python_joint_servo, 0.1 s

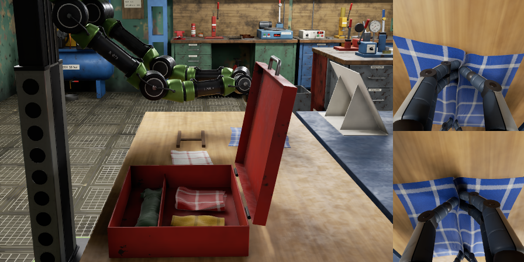R joints -10 42 53 -11 -56 -163, 765 -112 18, 1 0 -100, -100 6 -1, 0, tips 0 -9 147, 12 9 147, -12 7 148. L joints -12 46 46 -7 -52 -170, 777 86 18, 0 0 -100, 100 -6 0, 0, tips 0 11 146, 12 -5 147, -12 -6 147. Torso joints 611. Base. Camera 517 -1877 545, 0 96 -27, 100 0 0
right.servo_j([-0.181, 0.729, 0.930, -0.187, -0.978, -2.847])
right.gripper.move(0.000)
right.move_thumb(0.000, -0.009, 0.147)
right.move_index(0.012, 0.009, 0.147)
right.move_middle(-0.012, 0.007, 0.148)
left.servo_j([-0.206, 0.801, 0.799, -0.118, -0.908, -2.962])
left.gripper.move(0.000)
left.move_thumb(0.000, 0.011, 0.146)
left.move_index(0.012, -0.005, 0.147)
left.move_middle(-0.012, -0.006, 0.147)
torso.move(0.611)
base.move(0.000, 0.000, 0.000)

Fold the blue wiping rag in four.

right.servo_j([-0.181, 0.731, 0.914, -0.189, -0.968, -2.844])
right.gripper.move(0.001)
right.move_thumb(0.000, 0.013, 0.136)
right.move_index(0.012, -0.006, 0.140)
right.move_middle(-0.012, -0.007, 0.141)
left.servo_j([-0.206, 0.806, 0.776, -0.118, -0.895, -2.960])
left.move_thumb(0.000, -0.001, 0.141)
left.move_index(0.012, 0.002, 0.143)
left.move_middle(-0.012, 0.003, 0.143)
